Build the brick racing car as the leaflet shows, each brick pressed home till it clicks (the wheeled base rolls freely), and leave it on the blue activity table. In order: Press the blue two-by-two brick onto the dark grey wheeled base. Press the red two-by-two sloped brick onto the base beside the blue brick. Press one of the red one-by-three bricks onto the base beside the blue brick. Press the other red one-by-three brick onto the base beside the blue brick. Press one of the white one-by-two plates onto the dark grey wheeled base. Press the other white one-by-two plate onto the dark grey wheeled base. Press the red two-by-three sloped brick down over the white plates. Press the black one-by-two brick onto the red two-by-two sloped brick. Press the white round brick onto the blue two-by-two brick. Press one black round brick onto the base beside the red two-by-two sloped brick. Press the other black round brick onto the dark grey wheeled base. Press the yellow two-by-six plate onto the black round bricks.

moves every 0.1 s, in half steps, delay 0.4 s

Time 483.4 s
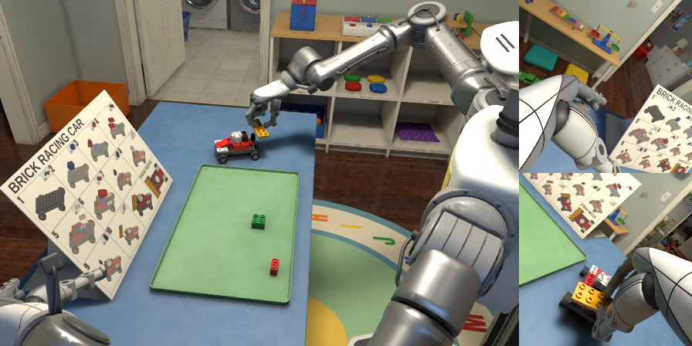C534 R505654537482598497405482476009t517533622i518568624m507548570r489546563e622583555 L433618352503540592596474508103t509510633i525388635m506387635r489387631e517654297

R499508496494514495500
R501514494494510495500m500500501r500499501
R502522496495506496500e486502498
R500524497
R499522498
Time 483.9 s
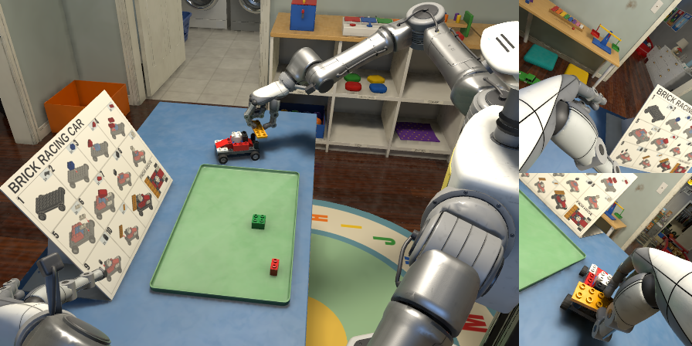C534 R505655537485599494402484485009t517533623i518568624m507548572r489545564e621584555 L432618352503540592596474508103t509510633i525388635m506387635r489387631e517654297

R500518500
R503514500
hold
hold
hold
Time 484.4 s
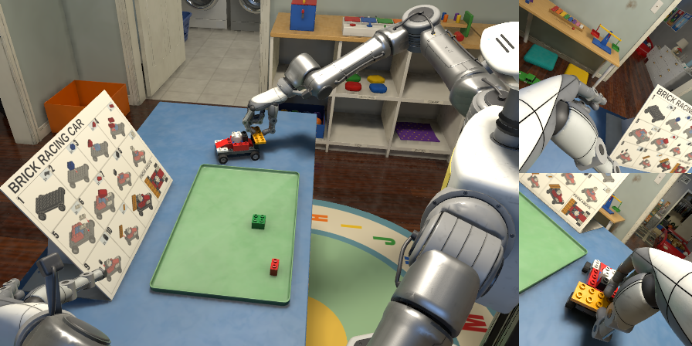C534 R504660536487599492402486487009t517533623i518568624m507548573r489544565e619586556 L432618352503540592596474508103t509510633i525388635m506387635r489387631e517654297

R503500500t501505498i501495499m500500499r500501499
R503496500t501506498m500500498r500501498
Rm500500497
R503498500t500504499i500497499m500500499
R503502500m500500501r500500501
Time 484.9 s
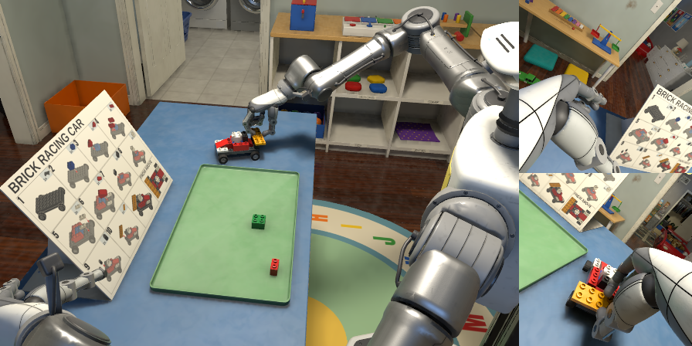C534 R504661536486599492402486488009t517533623i518568624m507548573r489545565e619586556 L433618352503540592596474508103t509510633i525388635m506387635r489387631e517654297

R503506500m500500502
R503508500r500499502
R503506500
hold
R503504500
